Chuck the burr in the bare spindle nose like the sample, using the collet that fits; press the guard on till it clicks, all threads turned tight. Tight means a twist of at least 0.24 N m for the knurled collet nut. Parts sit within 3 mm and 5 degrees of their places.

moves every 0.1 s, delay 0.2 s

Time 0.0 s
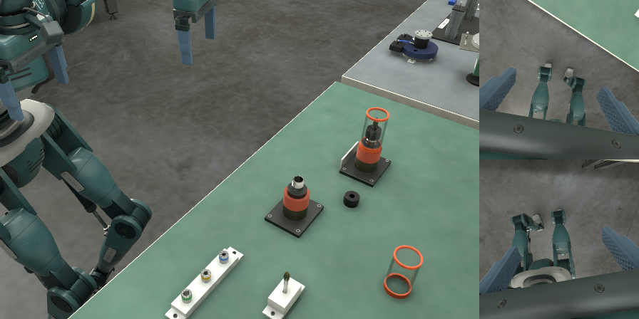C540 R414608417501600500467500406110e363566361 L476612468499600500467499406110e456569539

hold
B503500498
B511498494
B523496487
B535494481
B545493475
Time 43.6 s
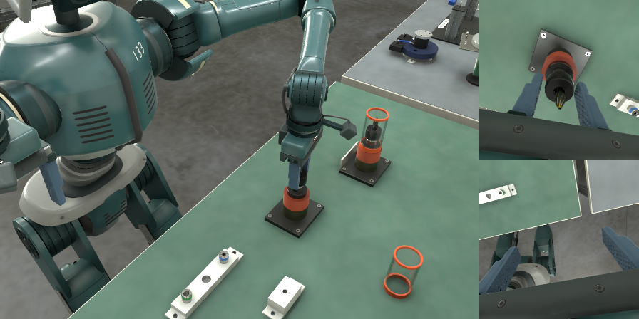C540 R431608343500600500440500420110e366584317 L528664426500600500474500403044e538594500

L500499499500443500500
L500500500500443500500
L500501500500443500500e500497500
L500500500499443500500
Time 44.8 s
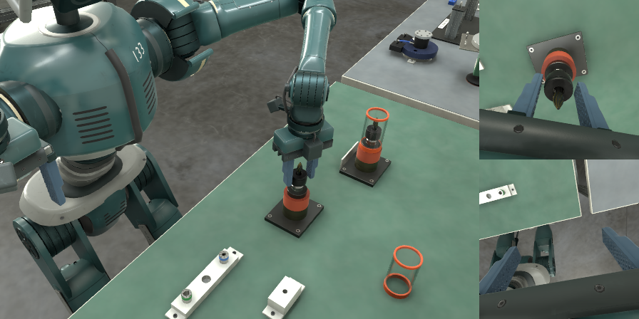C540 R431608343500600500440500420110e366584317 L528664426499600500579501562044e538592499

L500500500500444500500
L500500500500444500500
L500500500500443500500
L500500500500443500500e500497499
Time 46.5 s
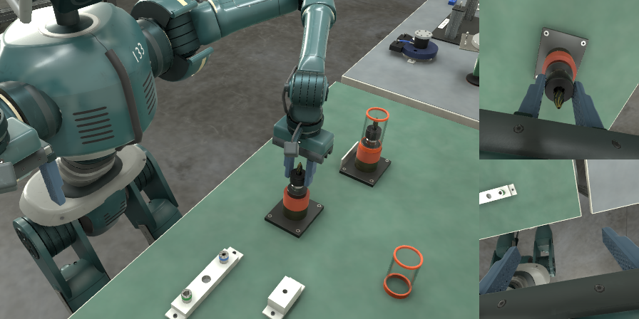C540 R431608343500600500440500420110e366584317 L528664426500600500418500557035e537591499

L500500499500551500500e500499499
L500500500500556500500
L500500499500557500500
L500500499500557500500
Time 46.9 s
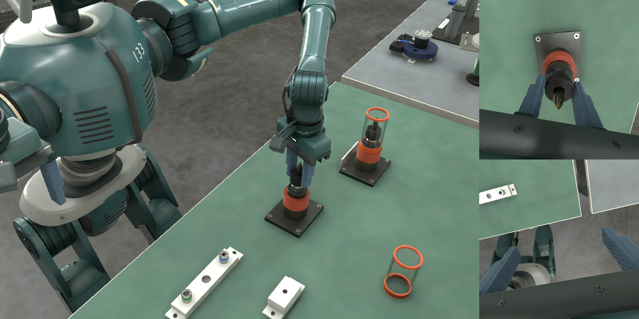C540 R431608343500600500440500420110e366584317 L528664426500600500459500591035e537591499

L500500499500557500500e500500499
L500500499500557500500
L500500499500557500500
L500500500500557500500
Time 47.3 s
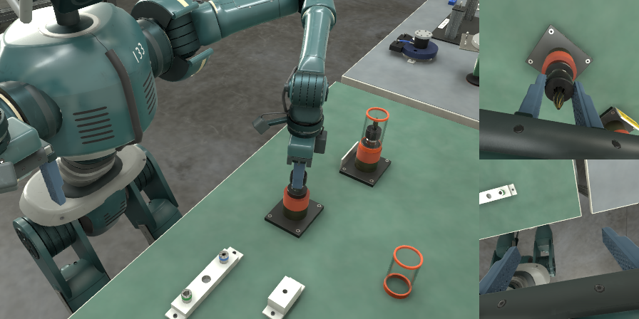C540 R431608343500600500440500420110e366584317 L528665426500600500540500592035e537592499

L500500500500557500500e500500500
L500500500500557500500
L500500499500557500500
L500500500500557500500
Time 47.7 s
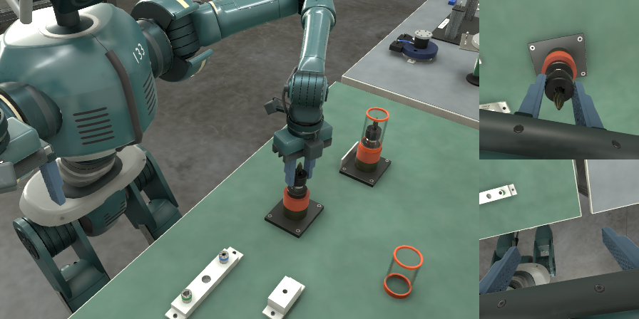C540 R431608343500600500440500420110e366584317 L528665426500600500595500532035e537593499

L500500500500557500500e500500499
L500500500500557500500
L500500500500556500500
L500500500500556500500e500500499
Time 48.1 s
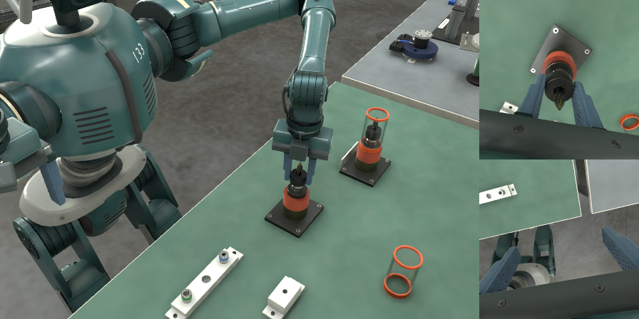C540 R431608343500600500440500420110e366584317 L528665426500600500587500451035e538593499

L500500500500557500500
L500500500500557500500
L500500500500557500500
L500500500500556500500e500500499
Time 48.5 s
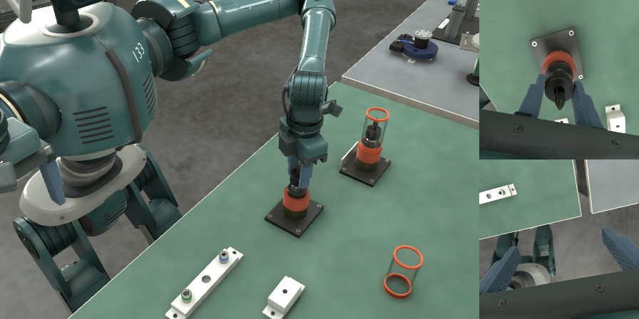C540 R431608343500600500440500420110e366584317 L528665426500600500523500403035e538594500

L500500500500557500500
L500500500500557500500
L500500500500557500500e500501500
L500500500500557500500
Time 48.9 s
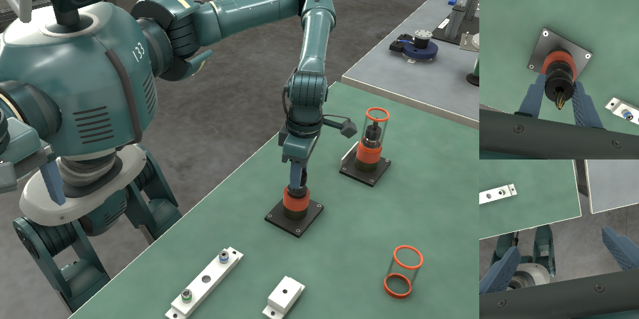C540 R431608343500600500440500420110e366584317 L528665426499600500443499418035e538595500

L500500500500545500500
L500500499500522500500
hold
hold
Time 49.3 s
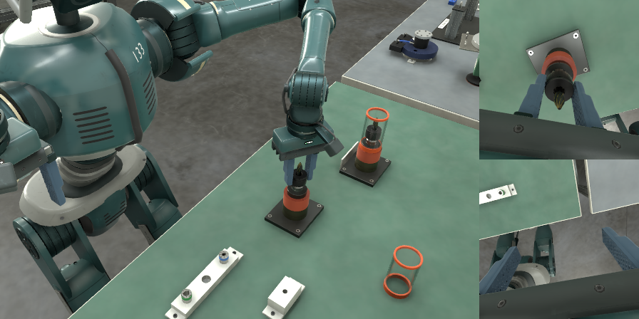C540 R431608343500600500440500420110e366584317 L528665426499600500404499473035e538595500

L500500500500500500510
L500500500500500500509
hold
hold
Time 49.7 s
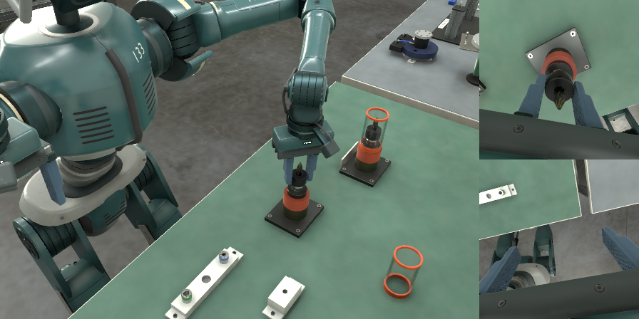C540 R431608343500600500440500420110e366584317 L528665426499600500403499475043e538595500

L500500500500496500500
L500500500500478500500e500498500
L500500500500458500500
L500500500500447500500e500498500
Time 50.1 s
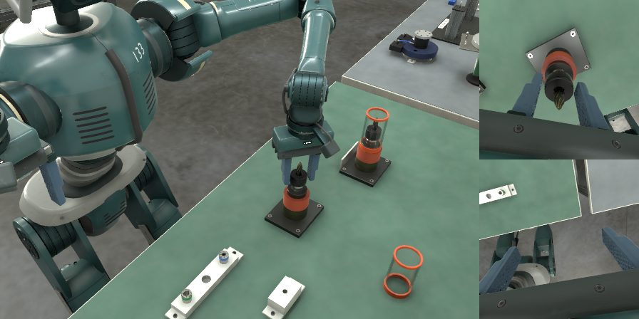C540 R431608343500600500440500420110e366584317 L528665426499600500405499470044e538595500

L500500500500446500500
L500500499500446500500e500498500
L500500500500446500500
L500500500500446500500e499496498
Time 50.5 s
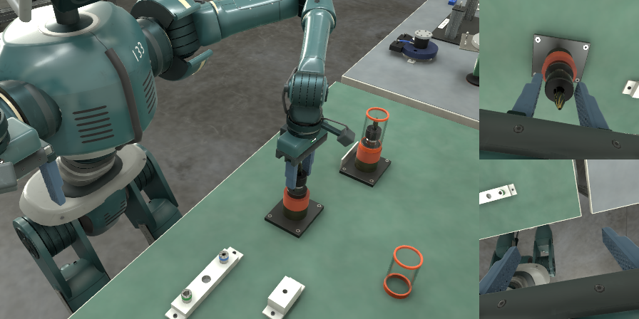C540 R431608343500600500440500420110e366584317 L528665426500600500451500413044e538595500

L500500500500446500500
L500500500500446500500
L500500500500446500500
L500500500500446500500e500498500
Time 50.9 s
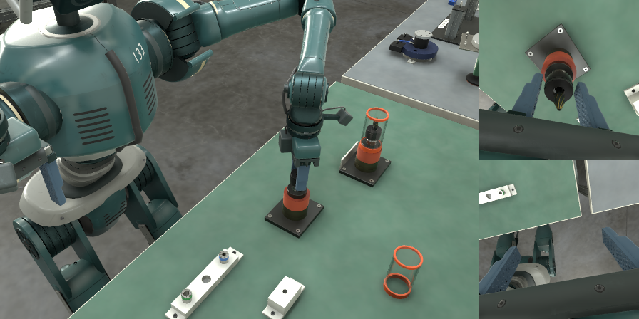C540 R431608343500600500440500420110e367584317 L528665426500600500528500404044e538594499

L500500500500446500500
L500500500500446500500
L500500500500446500500e500499500
L500500500500446500500
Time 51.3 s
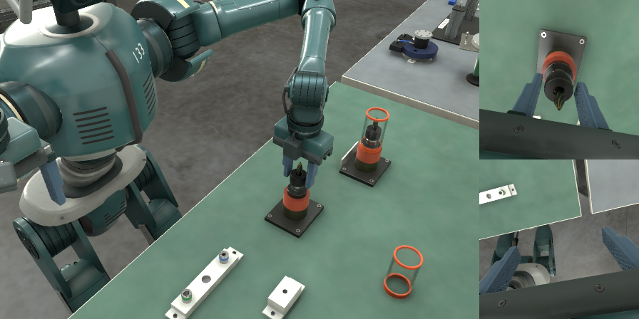C540 R431608343500600500440500420110e366584317 L528665426499600500588500453044e538594499

L500500500500446500500
L500500500500446500500e499496498
L500500500500446500500
L500500500500445499500
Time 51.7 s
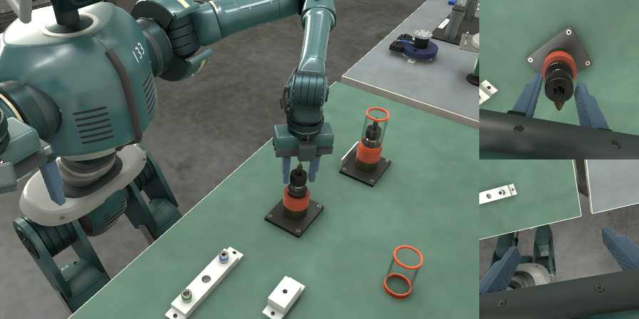C540 R431608343500600500440500420110e366584317 L528665426499600500595501530044e538593499

L500500500500446500500
L500500500500446500500e500497499
L500500500500450500500
L500500500500468500500
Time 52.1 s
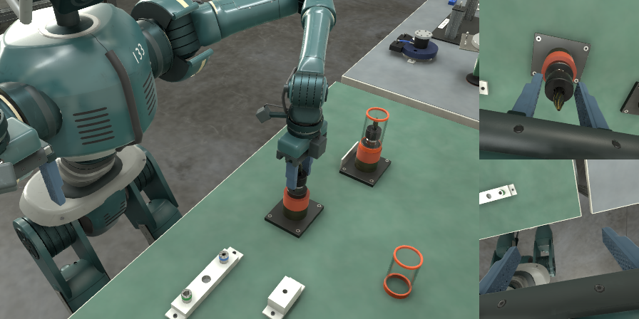C540 R431608343500600500440500420110e366584317 L528665426499600500545501589044e537592499

L500500500500488500500
hold
hold
L500500500500500500476
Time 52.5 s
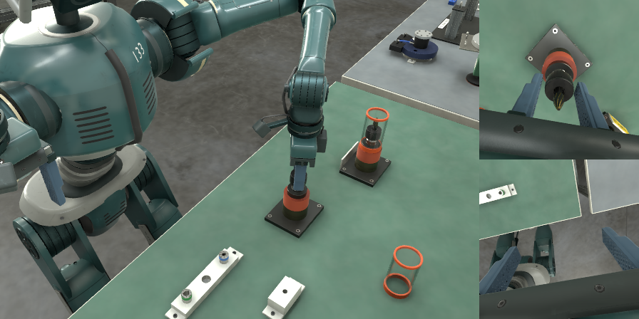C540 R431608343500600500440500420110e366584317 L528665426500600500508501600044e537592499

hold
hold
hold
L500500500500504500500
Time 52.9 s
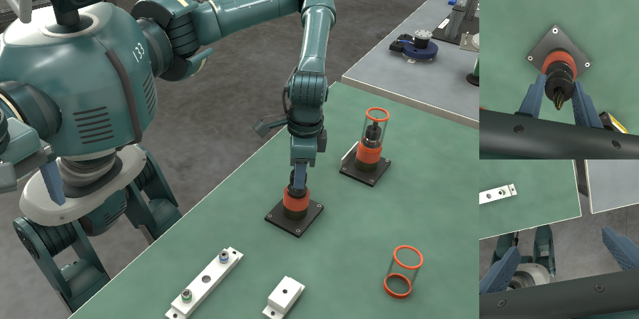C540 R431608343500600500440500420110e366584317 L528665426500600500508500600035e537592499

L500500500500522500500
L500500500500540500500
L500500499500550500500e500500499
L500500499500552500500
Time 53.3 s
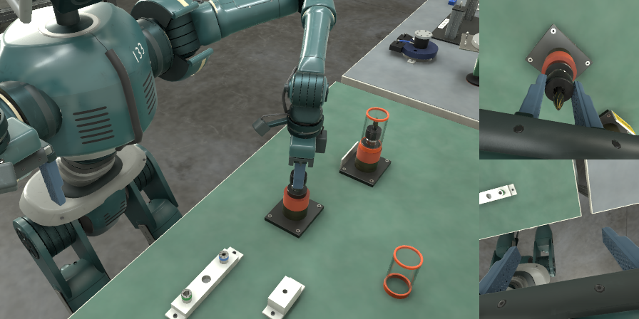C540 R431608343500600500440500420110e366584317 L528665426500600500528500596034e537593499

L500500499500552500500
L500500500500551500500e500500500
L500500500500551500500
L500500499500552500500
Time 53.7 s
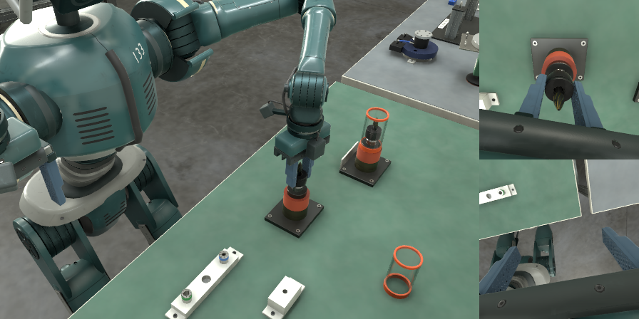C540 R431608343500600500440500420110e366584317 L528665426500600500586501550034e538593499

L500500499500552500500
L500500499500552500500e500499499
L500500500500552500500
L500500500500552500500
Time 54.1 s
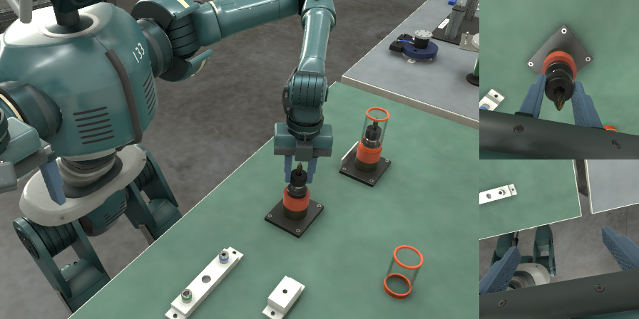C540 R431608343500600500440500420110e366584317 L528665426500600500597500477034e538593499

L500500500500552500500
L500500500500551500500e500500499
L500500500500551500500
L500500500500552500500
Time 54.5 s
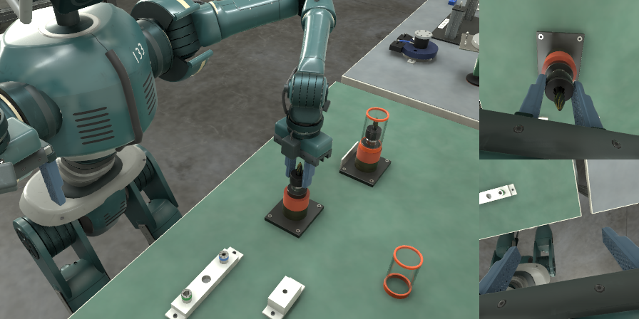C540 R431608343500600500440500420110e366584317 L528665426500600500554500416034e538594499

L500500500500552500500e500500500
L500500500500552500500
L500500500500552500500
L500500500500548500500
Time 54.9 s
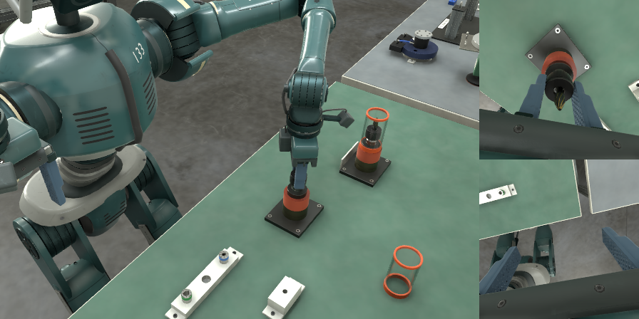C540 R431608343500600500440500420110e366584317 L528665426500600500482500402034e538594500

L500500500500531500500
hold
hold
hold
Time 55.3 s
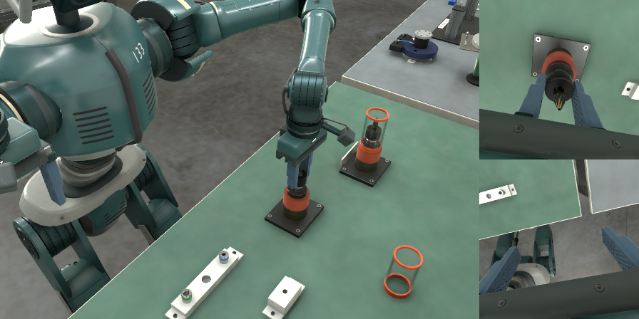C540 R431608343500600500440500420110e366584317 L528665426500600500434499425034e538595500

L500500500500502500540
hold
hold
hold
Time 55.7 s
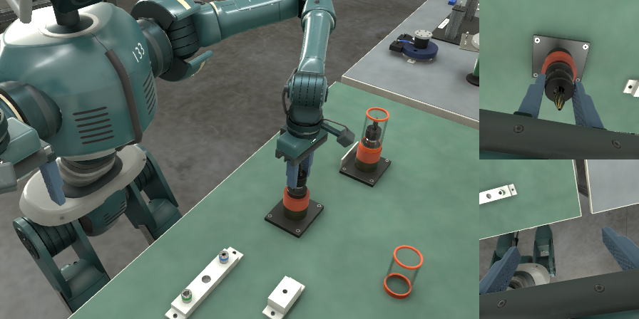C540 R431608343500600500440500420110e366584317 L528665426500600500433499426045e538595500

hold
hold
hold
hold
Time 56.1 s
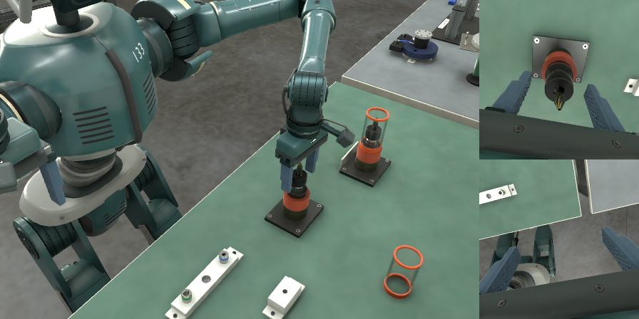C540 R431608343500600500440500420110e366584317 L528665426500600500433499426074e538595500

L500495500
L499485500e498491501
L499471500e497487504
L500459500e496485503
L507460493500498500500e497483496
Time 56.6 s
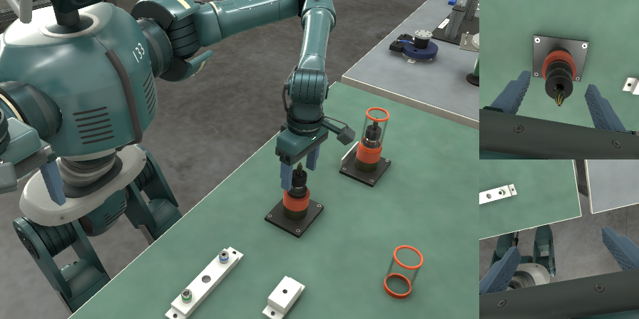C540 R431608343500600500440500420110e366584317 L528661426500600500432500426074e537592500

L518473481500497500500
L528490470501497500500
L533503465501497500500
L535510463500496500500
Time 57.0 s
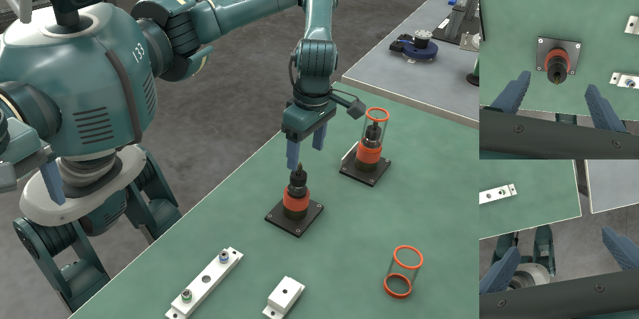C540 R431608343500600500440500420110e366584317 L533647421500600500434499424074e537587494

L535513463499496499500
L536513463499496499500e504506460
L536513463500497499500e501505458
L535513463500497499500
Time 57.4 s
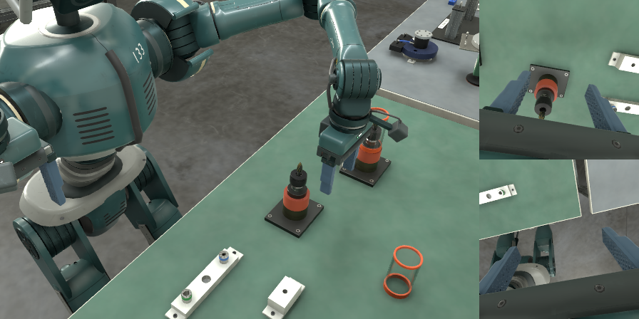C540 R431608343500600500440500420110e366584317 L548651406499600500439500421074e540589478

L535513462500497499500
L535512463499496499500
L534512464499496499500
L529513470
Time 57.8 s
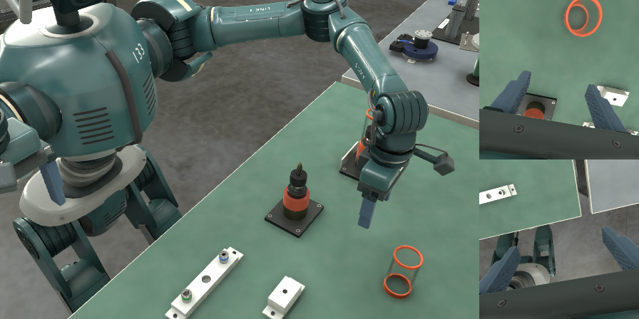C540 R431608343500600500440500420110e366584317 L563656390499600501443500418074e539594458

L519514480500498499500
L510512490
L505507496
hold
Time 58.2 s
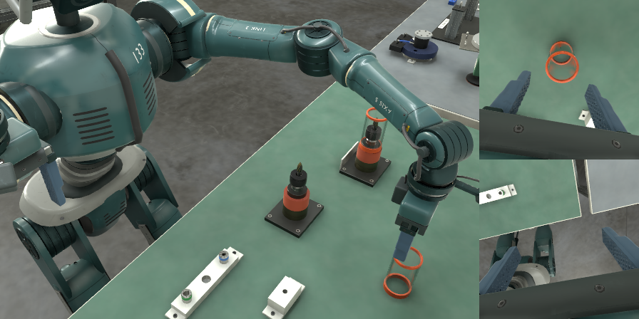C540 R431608343500600500440500420110e366584317 L573661379499600500446500416074e534600443

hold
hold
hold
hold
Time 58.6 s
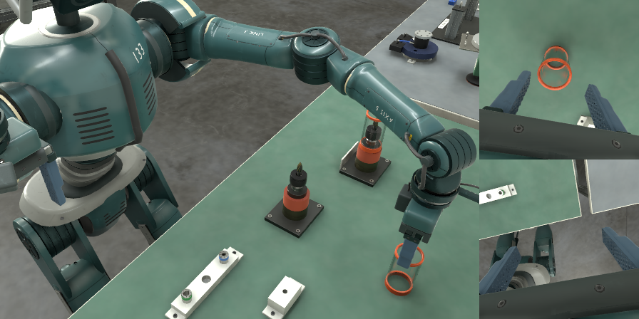C540 R431608343500600500440500420110e366584317 L573662379500600500446500416074e534601442

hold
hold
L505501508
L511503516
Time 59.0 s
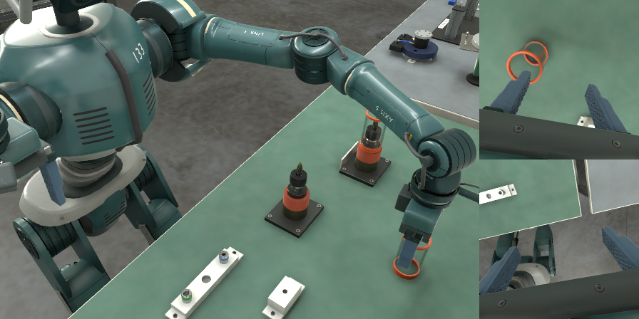C540 R431608343500600500440500420110e366584317 L574662379500600500446500416074e534601442

L517508524
L518513526
L512521518
L505527507
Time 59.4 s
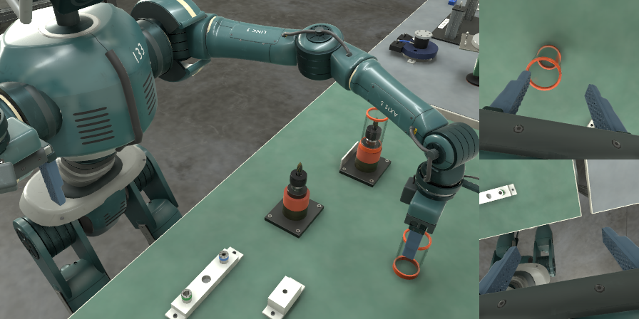C540 R431608343500600500440500420110e366584317 L580665388500600500446500416074e537602449

L500524501
L500515499
L500507499
L500503500
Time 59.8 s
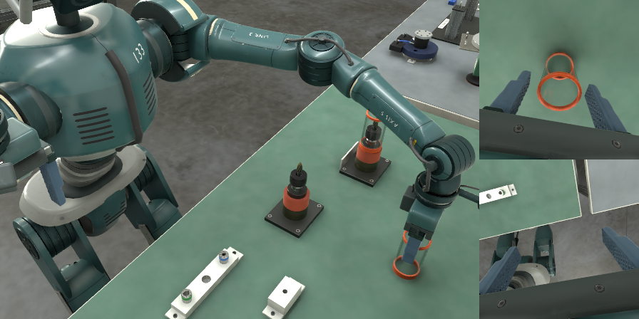C540 R431608343500600500440500420110e366584317 L581674389500600500446500416074e537607449

hold
hold
L500500500500500500463
hold
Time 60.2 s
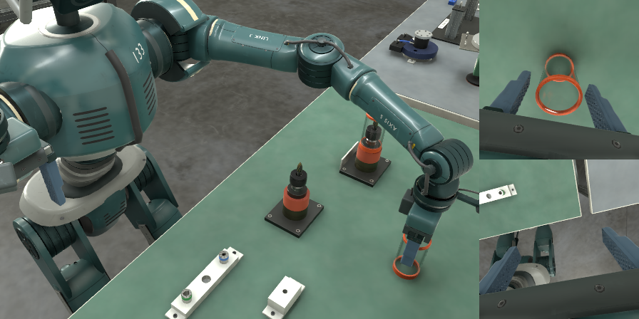C540 R431608343500600500440500420110e366584317 L581675389500600500446500416074e537607449

hold
hold
hold
hold
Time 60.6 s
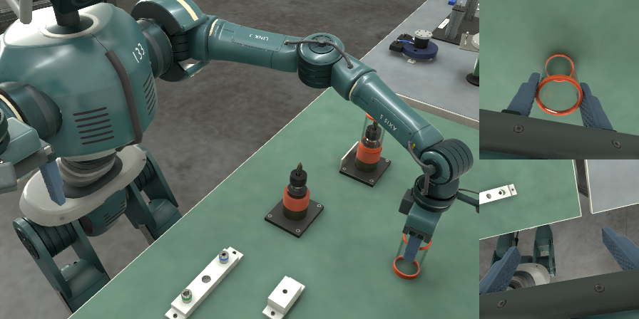C540 R431608343500600500440500420110e366584317 L581675389500600500446500416050e537607449

L500498500
L499488501
L496477503
L485469510
L473466519e509470540
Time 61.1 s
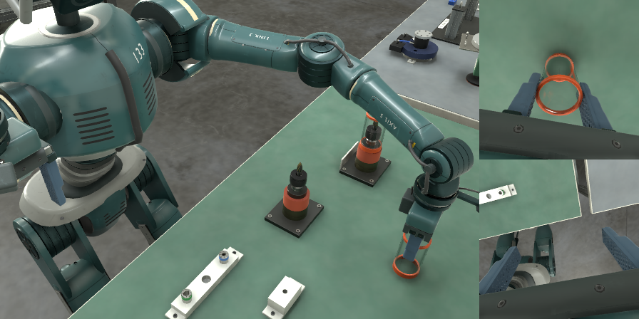C540 R431608343500600500440500420110e366584317 L580672390500600500446500416050e538604451

L466467525
L462470528
L460473528
L459472528
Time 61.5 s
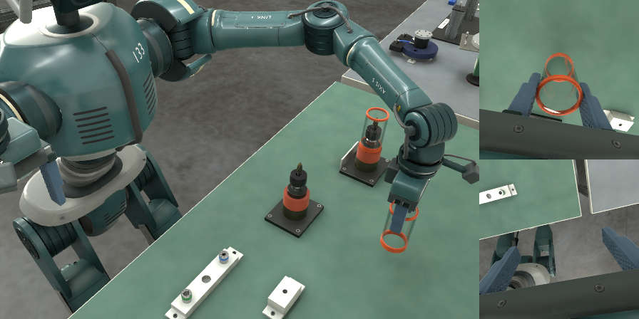C540 R431608343500600500440500420110e366584317 L569658398501600500446500416050e541593469

L459472529
L460472529e494485535
L460472528e492485532
L460471528
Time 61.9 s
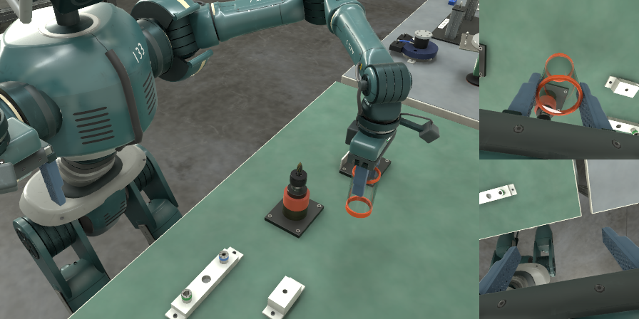C540 R431608343500600500440500420110e366584317 L552646410501600500446500416050e539587486

L460471528
L462474527
L471485521
L481495513
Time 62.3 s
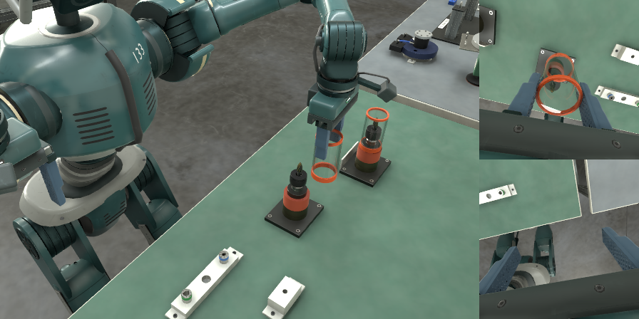C540 R431608343500600500440500420110e366584317 L535634421501600500446500416050e535583498

L491500506500500501500
hold
hold
hold
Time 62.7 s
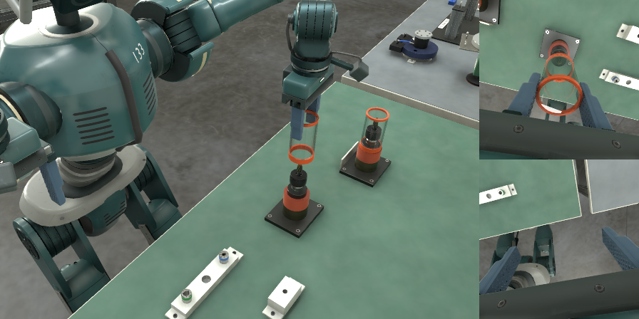C540 R431608343500600500440500420110e366584317 L528632426500600500446500416050e534583501

L500509500
L501518500e501503500
L501528500500500499500
L500533500
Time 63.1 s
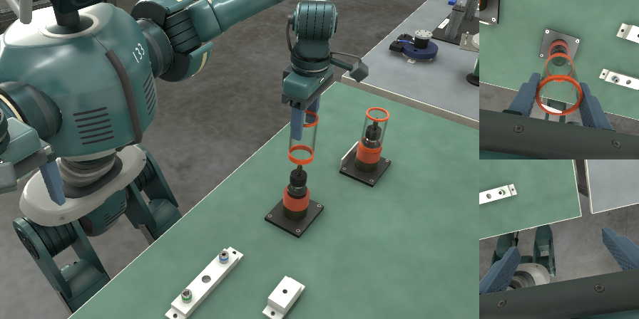C540 R431608343500600500440500420110e366584317 L528635426500600500446500416050e535584501

L500536500
L500534500
L500528500
L500520500
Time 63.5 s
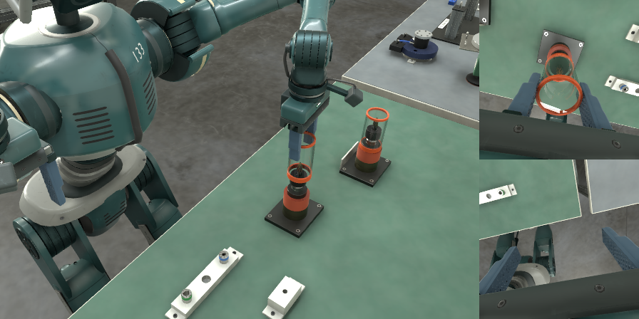C540 R431608343500600500440500420110e366584317 L529648426501600500446501416050e536589501

L500514500
L500513500e501502499
L500512500e501502499
L500514500e501503498
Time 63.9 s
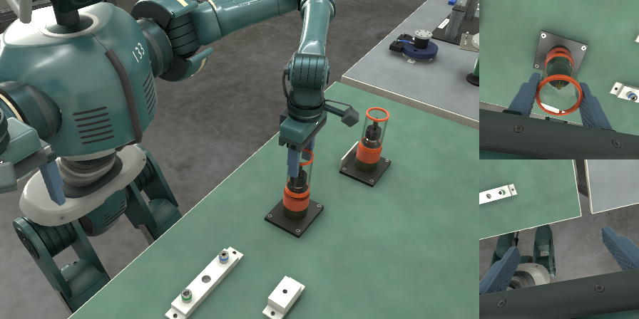C540 R431608343500600500440500420110e366584317 L528657426501600500446500416050e537591500

hold
hold
hold
hold
